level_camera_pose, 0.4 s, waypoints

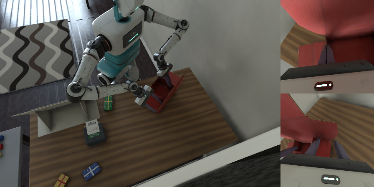R 146 917 469, 67 73 -12, -54 37 -75, 62. L 273 987 694, 45 83 -33, -60 1 -80, 2. Base. Camera 1042, 3 85 52, 100 -3 0
R537729367567573488446537425062 L568747423545583467440501420002 B500500500

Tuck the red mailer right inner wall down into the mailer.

R540740375571565472443528423053 L568749424544584469440503420000
